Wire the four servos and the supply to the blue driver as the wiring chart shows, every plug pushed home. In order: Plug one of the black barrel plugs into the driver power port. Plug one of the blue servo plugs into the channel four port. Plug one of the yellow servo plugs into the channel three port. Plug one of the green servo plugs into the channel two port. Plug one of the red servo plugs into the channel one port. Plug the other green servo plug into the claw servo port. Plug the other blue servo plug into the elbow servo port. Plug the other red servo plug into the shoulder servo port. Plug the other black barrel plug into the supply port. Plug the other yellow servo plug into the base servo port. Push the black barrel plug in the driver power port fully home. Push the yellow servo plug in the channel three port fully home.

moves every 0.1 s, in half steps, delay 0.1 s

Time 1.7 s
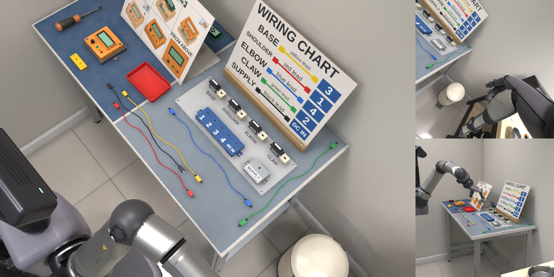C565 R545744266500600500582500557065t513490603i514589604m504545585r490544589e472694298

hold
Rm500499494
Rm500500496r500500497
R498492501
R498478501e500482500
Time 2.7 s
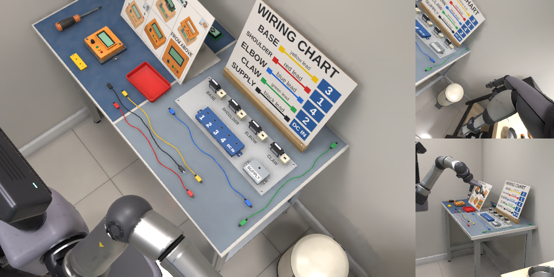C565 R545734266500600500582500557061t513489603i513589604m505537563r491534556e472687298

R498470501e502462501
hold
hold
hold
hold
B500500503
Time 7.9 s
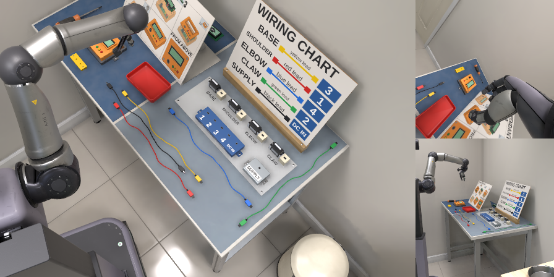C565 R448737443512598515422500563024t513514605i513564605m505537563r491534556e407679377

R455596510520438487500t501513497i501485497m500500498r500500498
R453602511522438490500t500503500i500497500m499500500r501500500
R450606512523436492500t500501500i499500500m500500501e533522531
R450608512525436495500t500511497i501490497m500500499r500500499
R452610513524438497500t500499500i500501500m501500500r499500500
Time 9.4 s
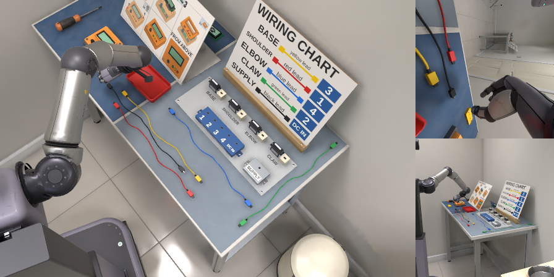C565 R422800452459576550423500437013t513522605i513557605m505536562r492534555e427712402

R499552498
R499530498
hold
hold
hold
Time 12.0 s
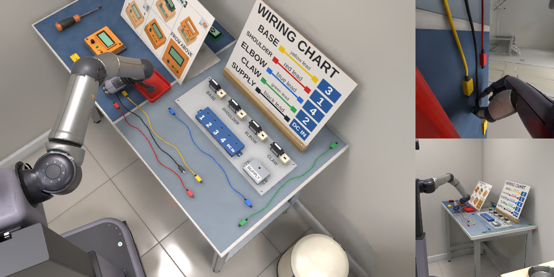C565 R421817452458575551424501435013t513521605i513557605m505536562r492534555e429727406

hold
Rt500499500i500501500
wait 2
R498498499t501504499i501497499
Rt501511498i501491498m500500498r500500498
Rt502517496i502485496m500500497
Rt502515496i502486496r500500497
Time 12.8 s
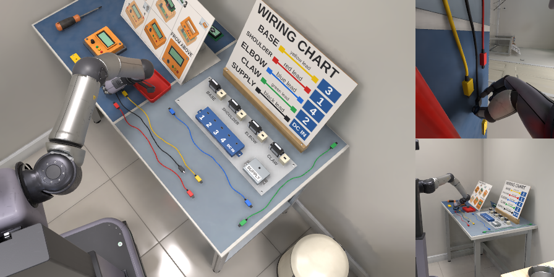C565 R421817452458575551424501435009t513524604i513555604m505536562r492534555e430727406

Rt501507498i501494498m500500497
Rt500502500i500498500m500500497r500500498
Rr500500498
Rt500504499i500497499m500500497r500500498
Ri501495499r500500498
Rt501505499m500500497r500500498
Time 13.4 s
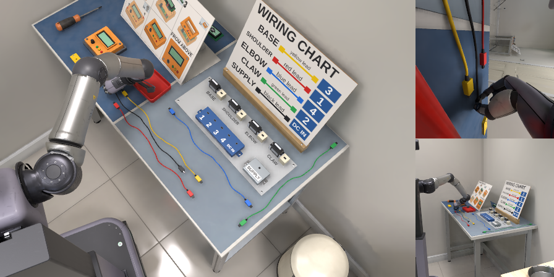C565 R421817452458575551424501435003t513528604i513551604m506537557r492534551e430727406

R499488498t500504499i500496499m500501498r500501498
R501472498i500497499
R501450498496498499500
R498430499493492494500m500500501r500501500
R505420497486480485500t500503499r500501501
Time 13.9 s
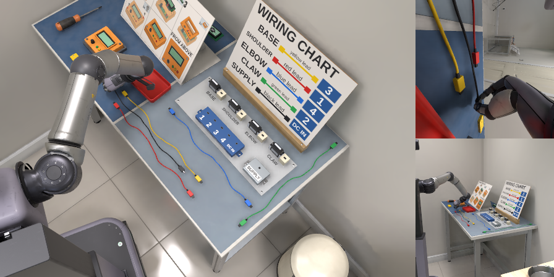C565 R421813452458576550424500435003t513529604i513551604m506538554r492535548e429724405

R515422492476466476500m500500502r500500501
R536434484470456468500
R559448472470452462500t501505499i501496499
R582462458471452458500t501506499i501495499m500500499r500500499
R602476445474450455500t501507498i501494498r500501499
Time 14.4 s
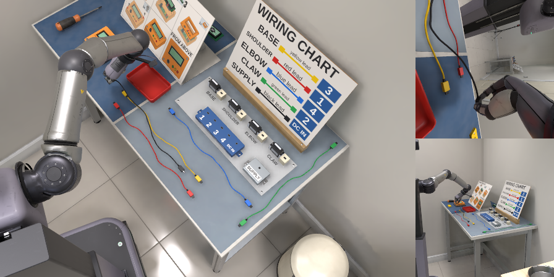C565 R429798448465591524445501416003t513529604i513551604m506537556r492535549e423719405

R617486437478452456500t501507498i501492498m500500498r500501498
R627494432482452455500t501508497i501491497
R631498426486456456500
R634498423488456457500m500500499e465520506
R634498421491458460500e453540509
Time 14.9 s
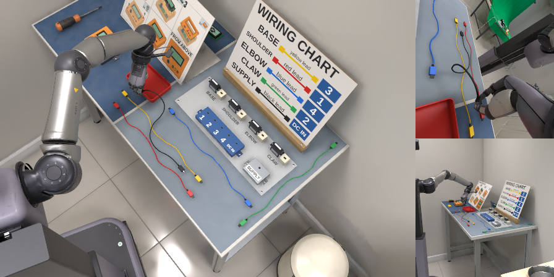C565 R456796434493600503477501403002t513529604i513550604m506537554r492536547e420720406

R634498421494460458500e457546510
R634500423497460460500e464552508
R636500422500460458500
R637500420502458459500
R637498418504458457500
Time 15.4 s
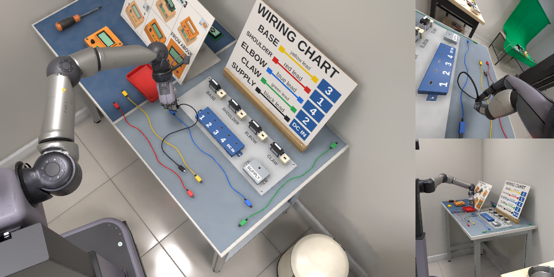C565 R487796418522597502507501400002t513529604i513550604m506537553r492536547e412728407

R635500417509456457500
R636500415512454453500
R633502417516454453500
R626502421519452451500
R612502425521452452500
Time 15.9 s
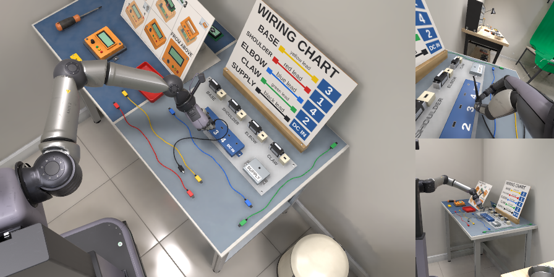C565 R515796404546587519537501407002t513529604i513550604m506537553r492536547e415732407

R593504432522454454500e649406457
R566516447519464466500
R534530469512478481500
R515530486507490492500
R504518495t500507498i501493498
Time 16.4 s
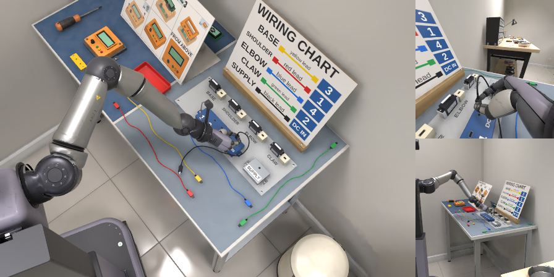C565 R534798393557568546563500422002t513529604i513550604m506537553r492536547e441719401

Rt500503499i500496499
Rt500502500i500497500m500500502r500500501
Rr500499502
Rm500500503
Rt501504499i501496499r500499502
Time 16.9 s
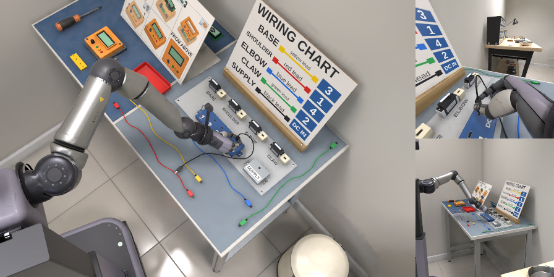C565 R535801392558566548564500423003t513528604i513551605m506537554r492535549e444720400

hold
hold
hold
hold
hold
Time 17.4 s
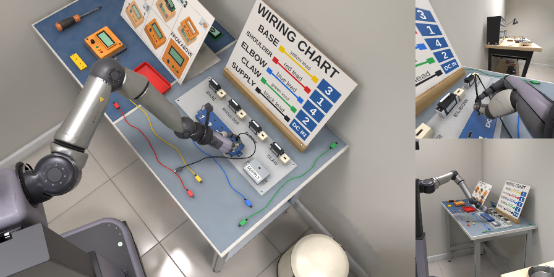C565 R535801392558566548564500423003t513528604i514551605m506537556r492535550e444720400

hold
R496510501503500497500
R496520501504500493500
R496526499505500491500
R496524499505500491500
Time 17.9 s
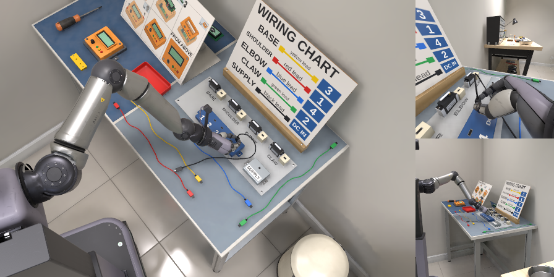C565 R535802392559565548564500423003t513528604i514551605m506537556r492535550e444722400

R499514498
R499506498
hold
hold
hold
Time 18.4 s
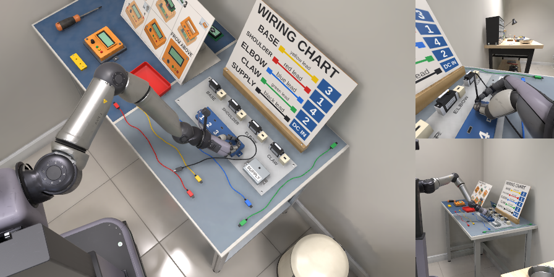C565 R535805392561561550564499423003t513528604i514551605m506537556r492535550e444725401

R498500499t500507498i501492497
Rt500508498m500500499r500501499
R496504499i501492497m500500498r500501498
R496506499501500498500
R498506499m500500498r500501498
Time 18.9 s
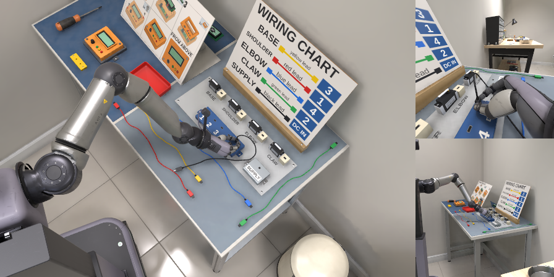C565 R535806392561562550564499423003t512529604i513550605m506537555r492535549e444726401

R500506500t501509498
R500508500
R500510500t501510497i501492497
Rt501511496i502490497
Rt500513495i502488496
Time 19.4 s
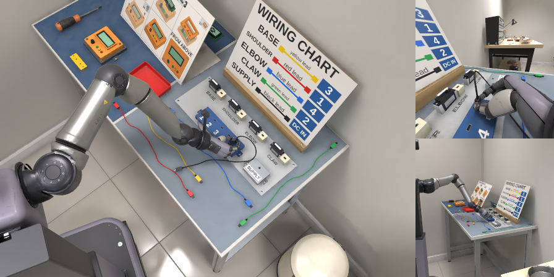C565 R535807392562561550564498423002t514529605i513550605m506537553r492536547e445728401

Rt500515495i502486495
Rt500516494i502484493
Rt500517493i503482492
hold
Rt500522491i503479490
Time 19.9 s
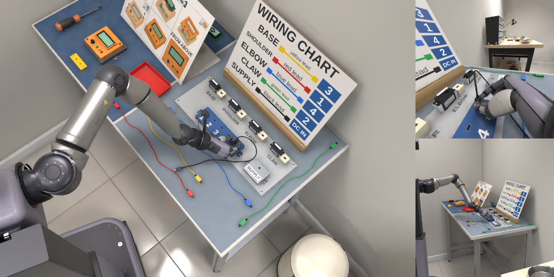C565 R535808392562561550564498423001t514530604i514549605m506537553r492536547e445728401

Rt500523490i500478489
Rt501523490
hold
hold
hold
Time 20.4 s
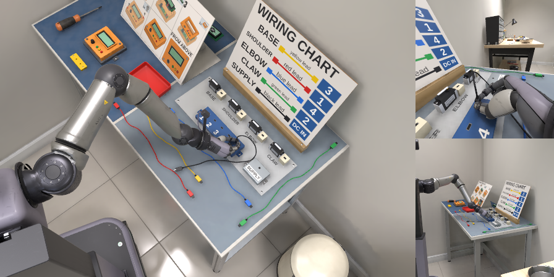C565 R535808392562561550564498423001t513530604i515549605m506537553r492536547e445728401

R499506502493500496500
R498510506482500490500
R496518507479500487500
R496524505
R499524504
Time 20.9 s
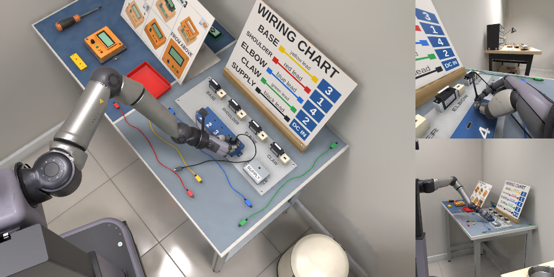C565 R535808393566561545564488424001t515530604i515549605m506537553r492536547e440734403

R501522502
hold
hold
hold
R499504502501500504500t500520491i502479490m500501499
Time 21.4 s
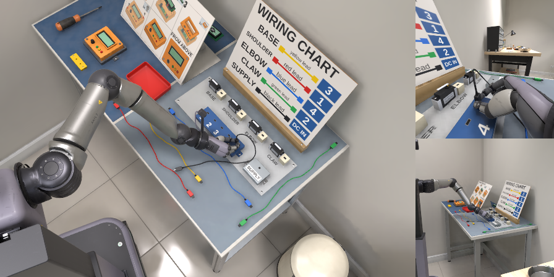C565 R535810393566561544563486424000t515530604i515550605m506537553r492536547e438738404

R500498500505500506500t500517493i502482492
R500492500508500507500t500514495i501484494
R501488498508500507500t500513496i502486495
R499484498508500507500t500512496i502487495
R497480495508500507500t501509497i502490496
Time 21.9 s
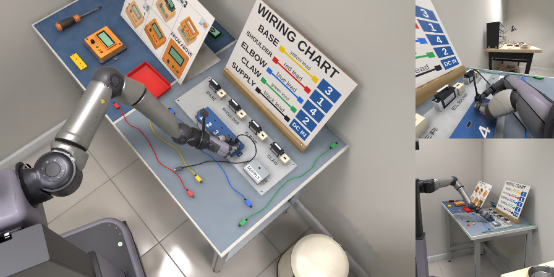C565 R535809393564562546564492423002t513529604i513550605m506538552r492536547e440734403

R497478495509500505500t501505498i501494498
R498480493509500505500t501504499i501495499m500499501r500499501
Ri500496499m500499502
R499494498503500503500t500505499m500499503r500499502
hold
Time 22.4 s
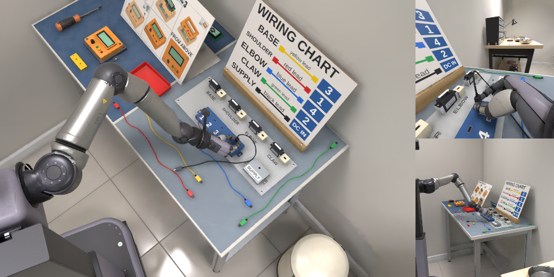C565 R535806392561561550564499423003t513528604i513550605m506537554r492536548e444726401

hold
R498498499m499500501r500500501
hold
R498486499t500504499
R498466499m500500501
R496452501493510508500
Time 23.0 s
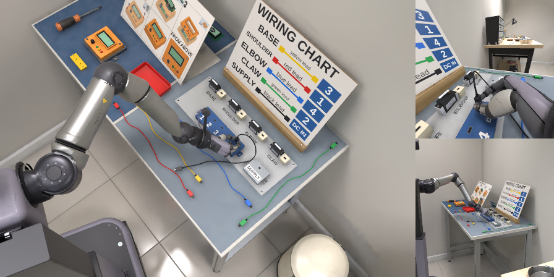C565 R535804392561561550564499423003t513528605i513550605m505537556r492535550e444725401

R493448504485526521500
R480454517480538532500
R456464535477542541500
R431476550480546546500t500506498i501494498
R410482557481548549500t500507498i501493498m500500499r500500499e440550511
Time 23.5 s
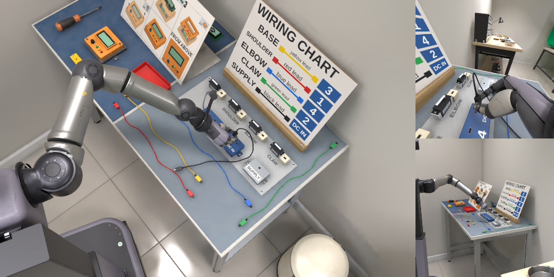C565 R531795395556578529546500411003t513528605i513550605m505537556r492535550e428730406

R394486560482550547500t500508497i501492497m500500498e465518504
R381488564484548547500t501509497i502491497r500501498
R371492568488546547500t501510497i502490497m500500498
R366494573493544546500m500501498r500501498
R366494573497544545500
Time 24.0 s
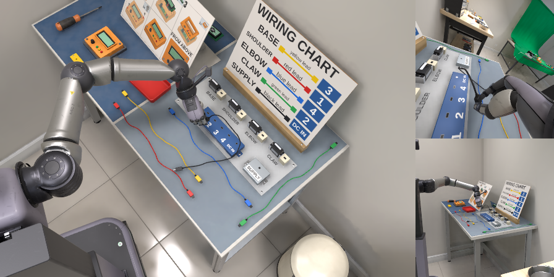C565 R509794406533594505515500401002t513529604i514550605m505537554r492536548e419735408

R366496573499542544500
R366496571504540543500
R366498571506538542500
R366498571508538542500
R364498570510540543500
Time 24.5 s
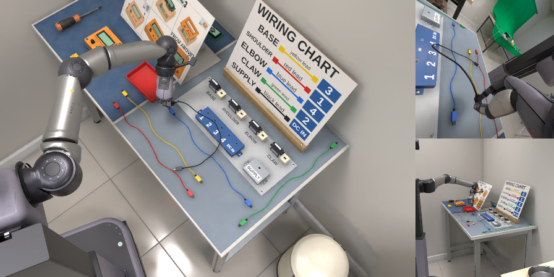C565 R476794423500600500481500402002t513529604i514550605m505538553r492536547e419730407

R364498570513540541500e514466496
R365498568517542543500e512460493
R367498569520544544500e516454490
R367500567525546543500e509456490
R375506563527548542500e503460490
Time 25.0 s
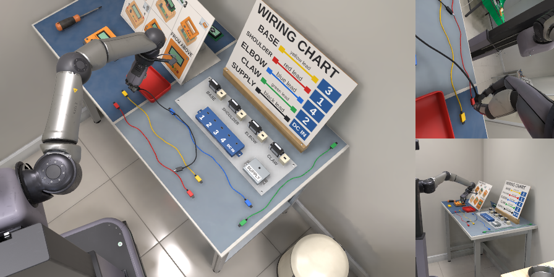C565 R446794439472595516452500412002t513529604i514550605m505538553r492536547e420723406

R386514554532548541500
R401530545530546538500
R421554535528538531500
R444574525521528521500t502510497i501490496
R469586514
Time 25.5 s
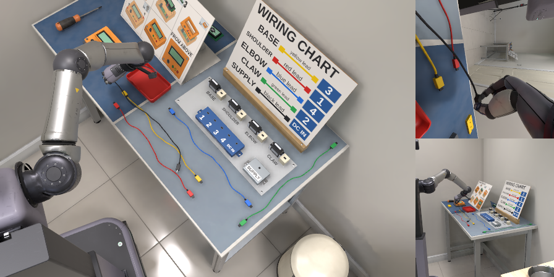C565 R424800450457578545427500431002t513529604i514550605m505538553r492536547e420718405

R486582504507508504500
R496568499
R499548498t502508498i501492498
Rt501505499i500496499
Ri500497499m500499501r500499501
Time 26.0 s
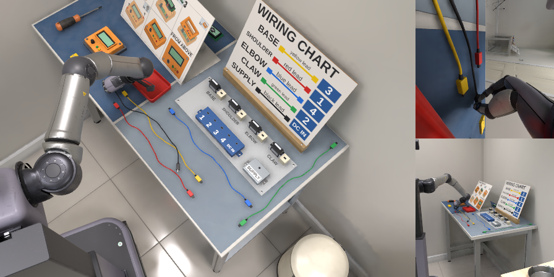C565 R421815452457575550424500435003t513529604i513550605m505538553r492536547e422728407

Rt500504499m500499502r500499502
Rm500499503r500499503
hold
hold
Rt500501500i500499500m500500499r500500499
Rt500499500i500501500
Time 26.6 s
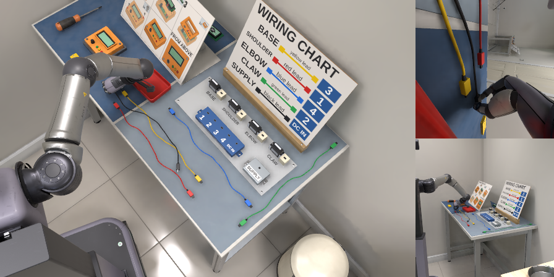C565 R421816452458575550424500435003t513529605i513551605m505537556r492535550e422729407

Rt500498500i500502500
Rt500497500i500503500
Rt500496500i499504500
Rt500494500i500504500m500500502r500499503
Ri500503500m500500503r500499504
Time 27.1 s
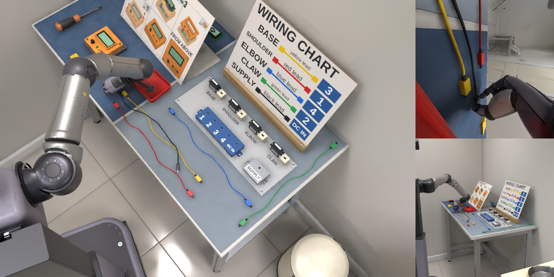C565 R421816452458575550424500435008t513525605i513554605m505537555r492535549e422729407

Ri500502500m500500503r500499505
Rr500499504
Rm500500502
R499490498r500500502
R499480498m500500502
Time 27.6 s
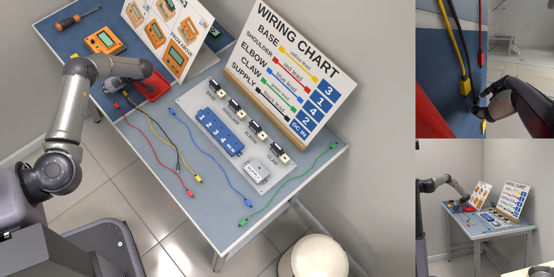C565 R421816452458575550424500435014t513521605i513557605m505537558r492533555e422729407

R499466498m500500502
R499456498
R499464498m500500502
Rm500500502
hold
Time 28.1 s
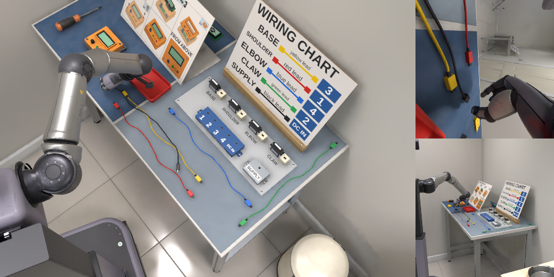C565 R421810452458575551424500435014t513521605i513557605m505536560r492534555e421724406

hold
R500478500496484499500
R501458502495466496500
R505440504495448494500
R505442504496444493500
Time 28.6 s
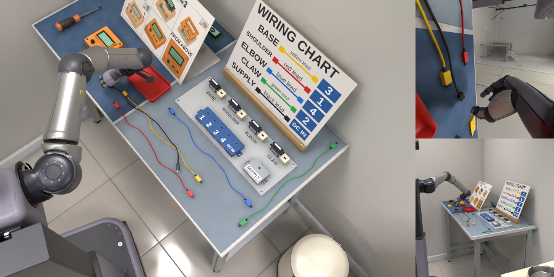C565 R421805452453576544432500427014t513521605i513557605m506536562r492534555e421724406

R503482503495456494500
R502528501497474497500
R500552500
R501550498
R499530498
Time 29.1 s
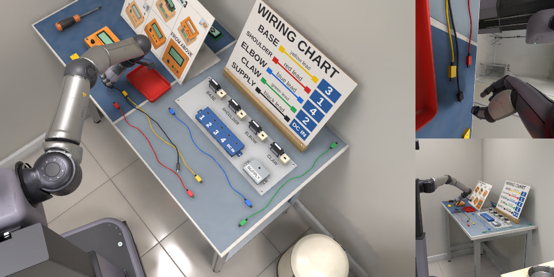C565 R422806452446579529452499412014t513521605i513557605m506536562r492534555e422731407

hold
R499502498
hold
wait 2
R498512499
R500524500
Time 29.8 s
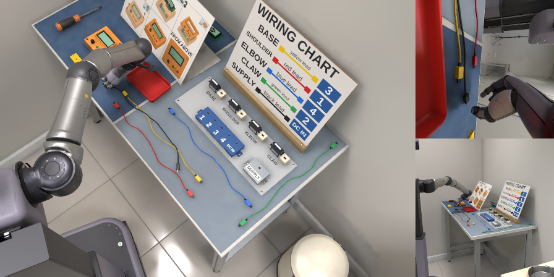C565 R422809452446579529452500412014t513521605i513557605m506536562r492534555e423735407

R500534500
R501536498502498499500
R499528498
R499518498
hold
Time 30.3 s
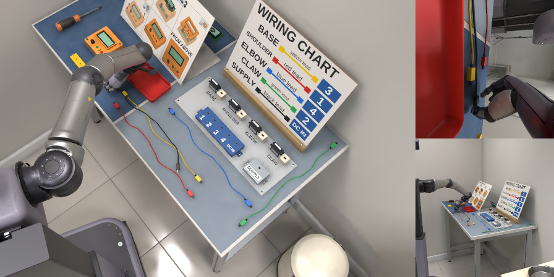C565 R422815453446579529453500412014t513521605i513557605m506536562r492534555e424741407

hold
hold
Rt500501500
Rt500506499i500495499r500500499
Rt500511498i501490498m500500498r500500497
Rt501516496i502485496m500500497
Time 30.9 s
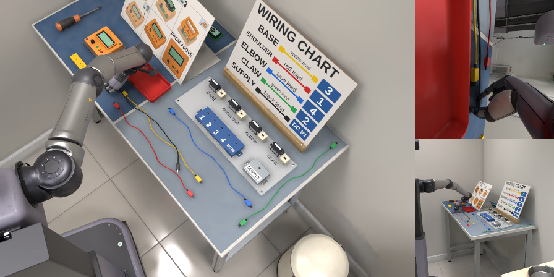C565 R422817453446579530453501412012t513522605i513557605m506536562r492534555e425742407

Rt501515495i502486495
Rm500500497r500500498
Rt501512496i502488496m500500497r500500498
Rr500500498
Rm500500497r500500498
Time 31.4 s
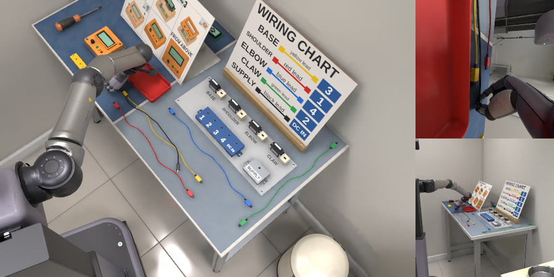C565 R422817453446579530453501412001t513529603i513550604m506536557r492534551e425742407

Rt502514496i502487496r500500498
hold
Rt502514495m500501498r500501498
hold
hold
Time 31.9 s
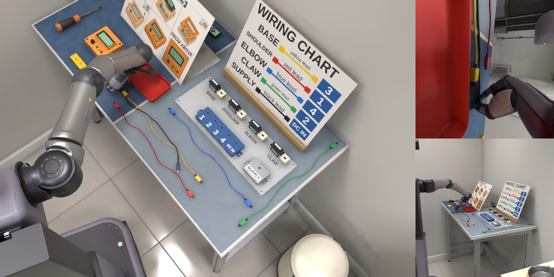C565 R422817453446579530453501412001t513530604i513550605m506537554r492534548e425742407

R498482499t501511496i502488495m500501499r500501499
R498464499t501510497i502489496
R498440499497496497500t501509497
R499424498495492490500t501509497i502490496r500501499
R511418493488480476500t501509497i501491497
